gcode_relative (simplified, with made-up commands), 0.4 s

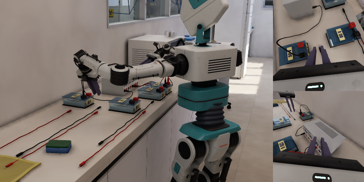R 622 68 1071, 13 86 -50, 99 -15 -1, 20. L 383 503 1021, 22 -45 -87, -89 -45 0, 20. Base. Camera -1273 1301 1538, 81 -52 -27, -54 -84 1

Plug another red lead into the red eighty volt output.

T1 G91 G1 X-0.2 Y0.8 Z0.1
T2 G91 G1 X-0.1 Y0.3 Z-0.3
M100 (base) 0.0 0.0 8.5
